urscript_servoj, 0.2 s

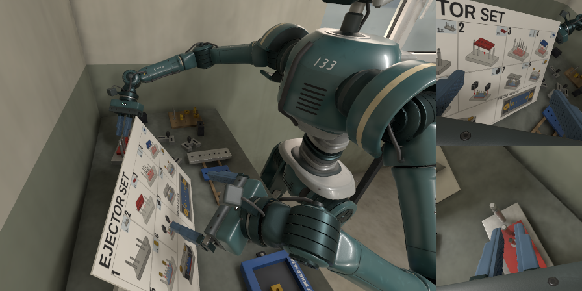R joints 71 50 -86 59 -57 57 -70, 601 -309 948, 28 57 -78, 89 -45 -1, 16. L joints 1 42 6 128 -97 63 -12, 429 189 1093, 52 -75 -40, -71 -64 28, 110. Torso joints 482. Base. Camera 498 461 1424, -28 -76 -58, -95 30 7
servoj([1.2422, 0.8691, -1.4952, 1.0247, -0.9970, 0.9867, -1.2267]) # right
rq_move(219) # right
servoj([0.0239, 0.7328, 0.1076, 2.2289, -1.6870, 1.1009, -0.2051]) # left
rq_move(0) # left
set_torso([0.482])
set_base([0.000, 0.000, 0.0000])

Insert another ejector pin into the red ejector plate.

servoj([1.2950, 0.9329, -1.5140, 1.1420, -1.0451, 0.9440, -1.0706]) # right
